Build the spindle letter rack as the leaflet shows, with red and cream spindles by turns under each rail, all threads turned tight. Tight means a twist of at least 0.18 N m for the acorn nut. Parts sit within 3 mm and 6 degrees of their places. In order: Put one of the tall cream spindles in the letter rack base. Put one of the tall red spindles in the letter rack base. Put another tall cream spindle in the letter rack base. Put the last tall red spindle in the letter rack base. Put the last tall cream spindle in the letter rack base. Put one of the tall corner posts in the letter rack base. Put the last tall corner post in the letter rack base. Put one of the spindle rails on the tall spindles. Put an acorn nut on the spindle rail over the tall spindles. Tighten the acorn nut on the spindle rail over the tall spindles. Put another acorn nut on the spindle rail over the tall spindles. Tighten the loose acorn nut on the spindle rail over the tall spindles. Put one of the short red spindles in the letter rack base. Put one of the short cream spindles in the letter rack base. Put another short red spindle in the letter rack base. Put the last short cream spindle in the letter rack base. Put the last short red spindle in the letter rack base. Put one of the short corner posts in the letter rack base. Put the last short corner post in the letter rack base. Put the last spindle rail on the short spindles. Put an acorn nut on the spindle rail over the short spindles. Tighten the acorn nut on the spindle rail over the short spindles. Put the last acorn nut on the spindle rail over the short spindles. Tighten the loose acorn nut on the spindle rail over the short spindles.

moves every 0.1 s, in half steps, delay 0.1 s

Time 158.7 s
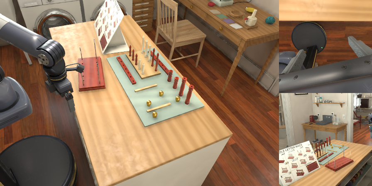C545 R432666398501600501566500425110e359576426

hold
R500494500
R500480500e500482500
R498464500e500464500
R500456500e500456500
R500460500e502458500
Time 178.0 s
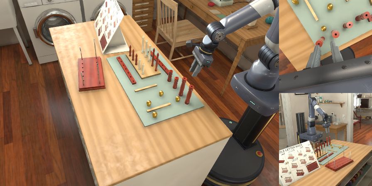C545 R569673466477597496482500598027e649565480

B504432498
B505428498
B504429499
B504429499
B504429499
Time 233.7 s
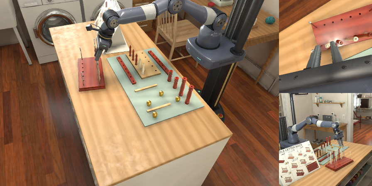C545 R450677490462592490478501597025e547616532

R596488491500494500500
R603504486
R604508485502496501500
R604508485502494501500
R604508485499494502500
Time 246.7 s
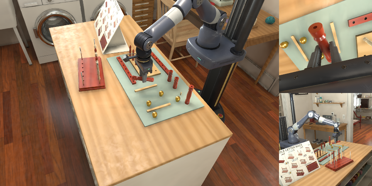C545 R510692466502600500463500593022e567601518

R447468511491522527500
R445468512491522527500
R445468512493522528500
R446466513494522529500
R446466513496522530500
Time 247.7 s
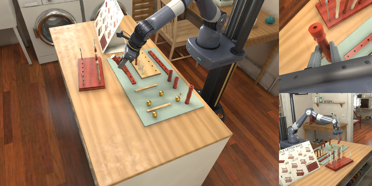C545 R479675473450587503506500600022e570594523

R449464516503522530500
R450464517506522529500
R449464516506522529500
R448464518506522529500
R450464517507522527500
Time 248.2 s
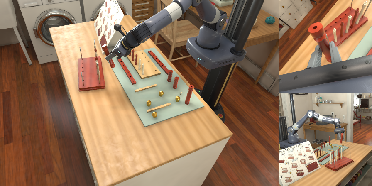C545 R463665477430568521529500596022e566601519

R451464520509524528500
R449472519511522529500
R453484517510522527500
R469506514510518522500
R485522510509512517500
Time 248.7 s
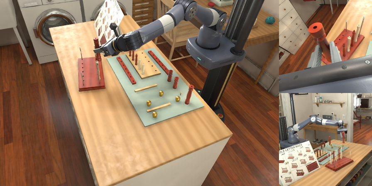C545 R450660482423547542548500588022e559618512

R497516505504506509500
hold
hold
hold
R501500503
R501504503
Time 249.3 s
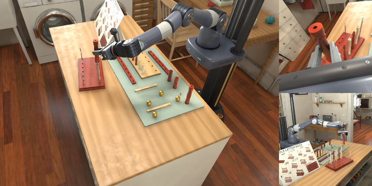C545 R450663482422543545550501586022e558622511

R501508503
R501510503
R501510503
R501508503
R502508504
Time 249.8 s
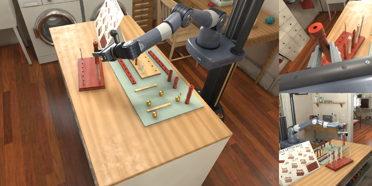C545 R450665482422543545550501586022e558623511

R502508504
R502508501
R502504501500502500500
hold
hold
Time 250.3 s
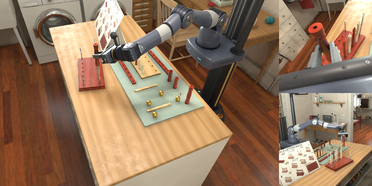C545 R450668482422543546551500586022e558625510

hold
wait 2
R502498504
hold
hold
R503520502
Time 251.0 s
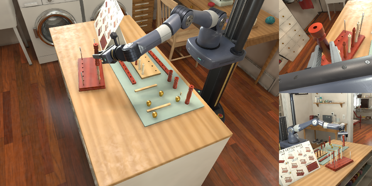C545 R450668482422543546551501586022e558624510

R503544502
R502568501
R502582501
R503592499
R504590500
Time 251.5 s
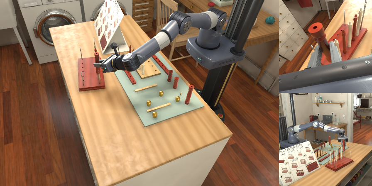C545 R450684482422543546551500586022e556631509

R504580500500498500500
R504566500
R504544500
R504524500
hold
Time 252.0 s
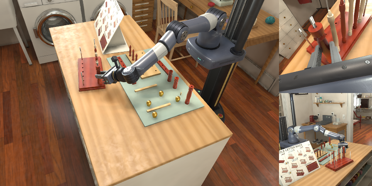C545 R450701482422543546551500586022e555643508

hold
R503500499
hold
hold
R501498503500500500500
hold
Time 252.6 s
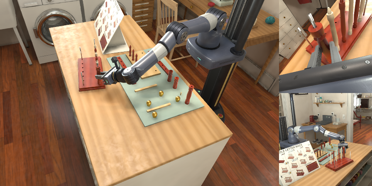C545 R450702482422543546551500586022e555645508

hold
hold
R502498501500500500510
R502498501500500500508
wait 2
R503496502
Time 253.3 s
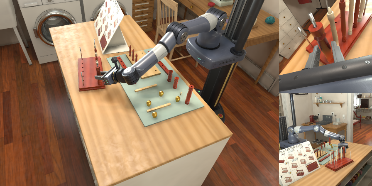C545 R450702482422543546551500586030e555645507

R531482486
R567464465
R574444469496492495500
R562438493494484490505
R572450500494480487500
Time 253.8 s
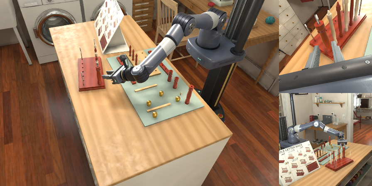C545 R464691476421546540545500589030e563623506

R591474491493478484500
R603486482494476483500
R603492482494476483500
R603496482494476483500
R604496480497476482500
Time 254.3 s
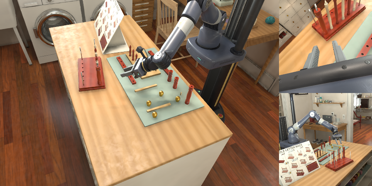C545 R488687472422559521526500597035e574602510

R604496480497478482500
R607496479497478482500
R609496480499476481500
R606496481499476481500
R608496482501476482500
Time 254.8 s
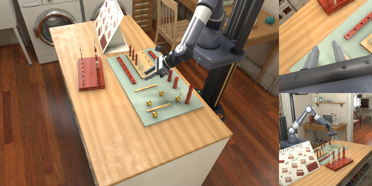C545 R517686465430571503504500600035e589587516

R605496483501476482500
R606496481501476482500
R606496481504476481500
R608496482504476481500
R606496481504476481500
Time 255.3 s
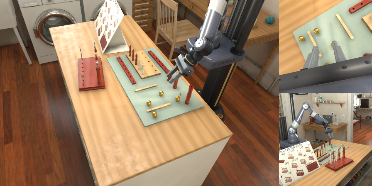C545 R550685459445582488479500598035e604577522

R608494482504476481500
R605496483506476482500
R588502484505480487500
R559512486504486489500
R531510490502490492500
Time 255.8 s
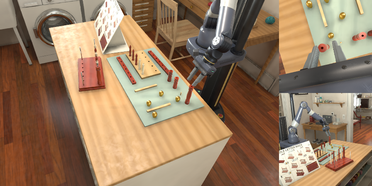C545 R575686454459589483461500592035e612574524

hold
R502500501
hold
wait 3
R497500501
hold
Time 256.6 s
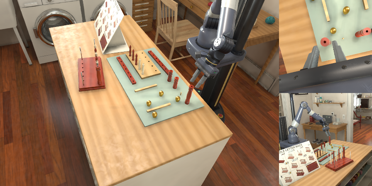C545 R576686453461590482459500591035e612575524

hold
hold
R490518497
R481536493
R479538492
R484532495
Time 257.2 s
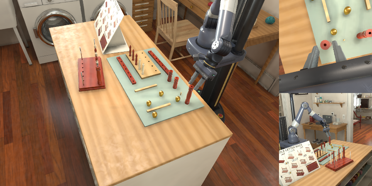C545 R574691452461590482459500591035e611577521

R491518499
hold
hold
R501498503500500500464
hold
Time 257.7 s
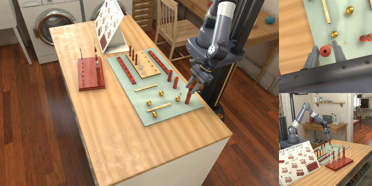C545 R571695451461590482459500591035e609579517

hold
hold
hold
hold
R501480503
R501462503
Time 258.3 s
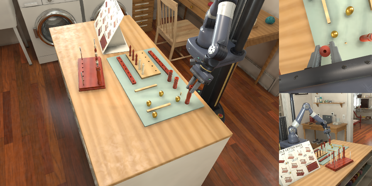C545 R571695451461590482459500591023e609579517

R501454503
R494454506
R466462522500502500500
R435472543500504500500
R414478556500504500500
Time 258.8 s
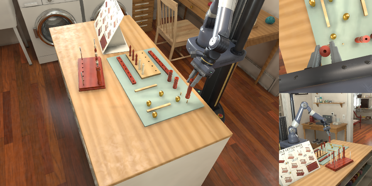C545 R569684453460590482459500591023e609575525

R410478559500504500500
R410476559502504501500
R408474562502504501500
R408476562500504500500
R409476560499506502500
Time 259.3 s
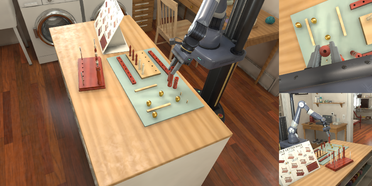C545 R544678469460590484462500593023e602571535

R408474562
R409474560500504500500
R409476560500504500500
R410476559502504501500
R409476560502506501500
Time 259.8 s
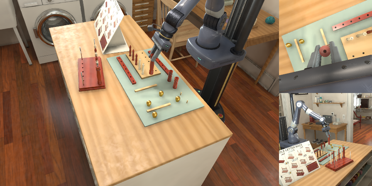C545 R519672486459590485466501594023e594570543

R410476559
R410474559500504500500
R409474560500504500500
R408476562499504502500
R410476559499506502500
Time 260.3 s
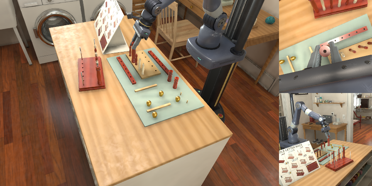C545 R493665502459590487470500595023e584573547

R410474559
R410476559502504501500
R412476560502504501500
R412474560500504500500
R409474560499506502500
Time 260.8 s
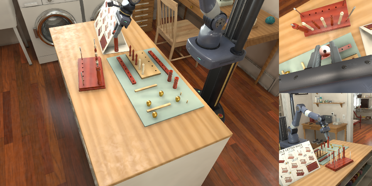C545 R468659519458590489473500596023e570580551

R410476559499506502500
R410476559
R413478558500504500500
R429488546
R450500533501504503500
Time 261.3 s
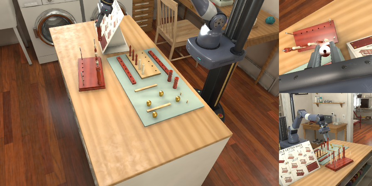C545 R443653535459590490477501597023e551596556

R475502518
hold
hold
hold
hold
